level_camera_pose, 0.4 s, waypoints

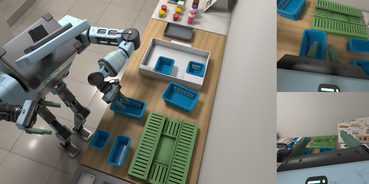R -319 862 468, 99 7 -9, -9 -2 -100, 110. L -54 1137 710, 70 65 -30, -40 1 -92, 34. Base. Camera 1258, 1 82 57, 100 -2 0
R420715367599507491491498400110 L486784427570565470460501408034 B500500500

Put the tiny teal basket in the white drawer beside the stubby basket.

L486784428570565470460501408034 B498485498
